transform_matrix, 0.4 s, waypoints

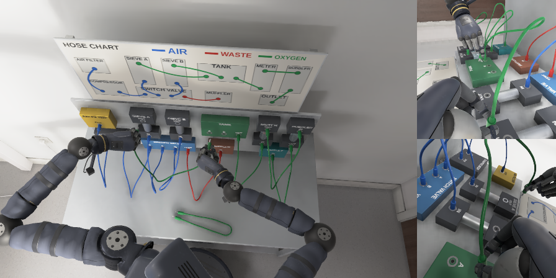R 536 158 332, 90 35 -28, -36 93 0, 1, tips 16 36 124, 16 58 125, 7 45 63, -10 43 56, -22 42 51. L 432 417 396, 77 16 -62, -20 98 0, 1, tips 16 -35 124, 16 -57 125, 6 -45 62, -11 -43 56, -22 -42 51. Base. Camera 116 -62 1442, 37 20 -91, 46 -89 -1
right matrix: -0.259 -0.360 0.897 0.536 -0.097 0.933 0.346 0.158 -0.961 0.002 -0.276 0.332; gripper: 0.001; thumb: 0.016 0.036 0.124; index: 0.016 0.058 0.125; middle: 0.007 0.045 0.063; ring: -0.010 0.043 0.056; little: -0.022 0.042 0.051
left matrix: -0.605 -0.202 0.770 0.432 -0.126 0.979 0.158 0.417 -0.786 -0.001 -0.618 0.396; gripper: 0.001; thumb: 0.016 -0.035 0.124; index: 0.016 -0.057 0.125; middle: 0.006 -0.045 0.062; ring: -0.011 -0.043 0.056; little: -0.022 -0.042 0.051
base: 0.000 0.000 0.000

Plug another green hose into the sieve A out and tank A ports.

right matrix: -0.258 -0.360 0.896 0.536 -0.098 0.933 0.347 0.158 -0.961 0.002 -0.276 0.332; gripper: 0.000; thumb: 0.020 0.064 0.112; index: 0.022 0.028 0.110; middle: 0.006 0.045 0.063; ring: -0.011 0.042 0.056; little: -0.021 0.041 0.052
left matrix: -0.618 -0.255 0.744 0.442 -0.162 0.967 0.197 0.419 -0.770 0.001 -0.639 0.382; gripper: 0.000; thumb: 0.020 -0.063 0.111; index: 0.022 -0.027 0.109; ring: -0.011 -0.043 0.055
